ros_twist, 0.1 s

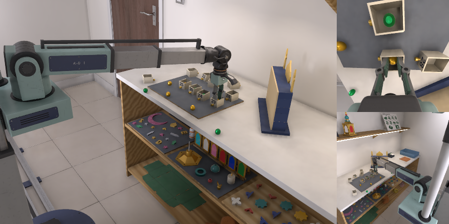R 866 -193 47, 0 0 -100, 100 8 0, 22. Base. Camera -218 -1245 801, 52 70 -49, 81 -59 1

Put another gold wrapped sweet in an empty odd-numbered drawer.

twist: {linear: {x: 0.000, y: 0.000, z: 0.000}, angular: {x: 0.00, y: 0.00, z: 0.00}}
gripper: {position: 0.037}
cmd_vel: {linear: {x: 0.000, y: 0.000}, angular: {z: 0.00}}
